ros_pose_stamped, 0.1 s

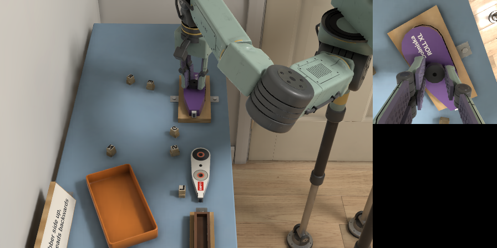R 535 -149 59, 0 0 -100, -71 70 0, 25. Camera 858 862 914, -21 -70 -69, -96 28 0
pose: {position: {x: 0.5348, y: -0.1486, z: 0.0593}, orientation: {x: 0.385, y: -0.923, z: -0.001, w: 0.001}}
gripper: {position: 0.0251}

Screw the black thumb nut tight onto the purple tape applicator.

pose: {position: {x: 0.5348, y: -0.1485, z: 0.0573}, orientation: {x: 0.369, y: -0.929, z: -0.001, w: 0.001}}
gripper: {position: 0.0205}
